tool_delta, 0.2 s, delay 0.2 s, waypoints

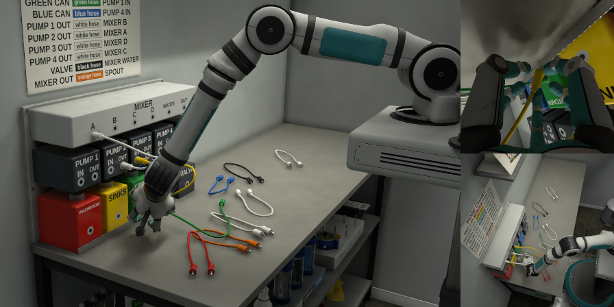R -202 578 1338, -24 67 70, -33 -74 59, 40, tips 0 -29 145, 26 -8 145, 16 22 145, -16 23 145, -27 -9 145. Base. Camera 641, 1 29 96, 100 -3 0

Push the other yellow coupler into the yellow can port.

R500500500500500500501t500497500i502499501m501502501r497503501l498499501 B500501500
